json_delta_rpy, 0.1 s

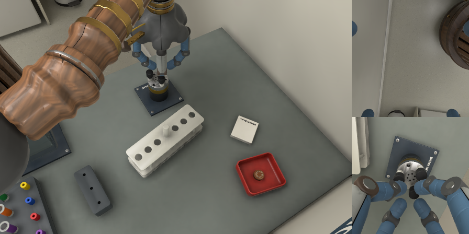R 633 -113 132, -1 0 -100, -12 99 0, 22, tips 0 -21 178, 22 0 179, 0 21 178, -21 0 179. L 467 357 109, 1 -1 -100, 0 -100 1, 195, tips 0 110 179, 110 0 179, 0 -110 179, -110 0 179. Base. Camera 688 -596 688, -1 50 -86, 100 6 2

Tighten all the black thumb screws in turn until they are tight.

{"right": {"position": {"x": -0.1, "y": 1.5, "z": 0.0}, "rotation": {"roll": 0.0, "pitch": -0.2, "yaw": 10.3}}}
